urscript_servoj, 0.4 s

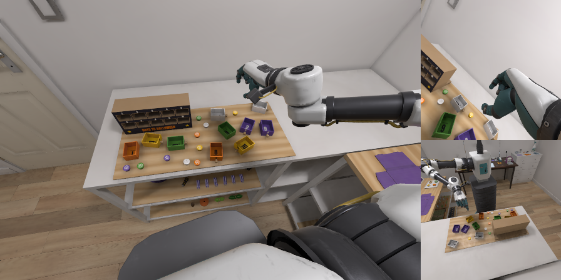R joints -20 103 132 3 -35 96, 495 -283 275, 46 4 -89, 88 13 46, 26, tips 15 18 124, 16 74 125, 6 44 73, -10 40 65, -21 39 59. Torso joints 329. Base. Camera 85 -29 620, 55 -19 -81, -31 -95 1
servoj([-0.3432, 1.8057, 2.3050, 0.0498, -0.6133, 1.6825])
rq_move(187)
set_thumb([0.015, 0.018, 0.124])
set_index([0.016, 0.074, 0.125])
set_middle([0.006, 0.044, 0.073])
set_ring([-0.010, 0.040, 0.065])
set_little([-0.021, 0.039, 0.059])
set_torso([0.329])
set_base([0.000, 0.000, 0.0000])

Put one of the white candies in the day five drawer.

servoj([-0.3057, 1.3628, 2.0904, -0.5852, -0.1949, 1.8065])
rq_move(213)
set_thumb([0.015, 0.019, 0.124])
set_index([0.015, 0.073, 0.125])
set_middle([0.006, 0.044, 0.074])
set_ring([-0.010, 0.041, 0.066])
set_little([-0.020, 0.039, 0.060])
set_torso([0.330])
